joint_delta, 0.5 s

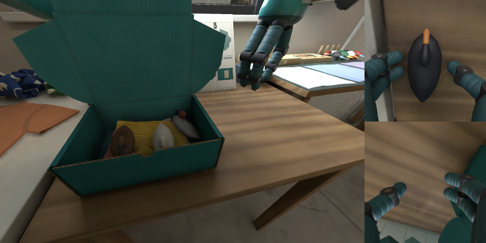R joints 78 73 -55 120 89 -92 -51, 416 -232 148, -1 0 -100, -43 90 1, 51, tips 0 -34 145, 12 33 146, -12 33 147. L joints 100 37 -99 60 -81 63 -46, 620 146 21, 8 2 -100, 1 -100 -2, 59, tips 0 39 146, 12 -38 146, -12 -38 146. Torso joints 445. Base. Head -12 38. Camera 189 -18 237, 77 -16 -61, -21 -98 0

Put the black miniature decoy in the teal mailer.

R500500500500500500500501t500500500i500500500m500500500 L496498499497498497499490t500495500i500505500m500505500 B500500500
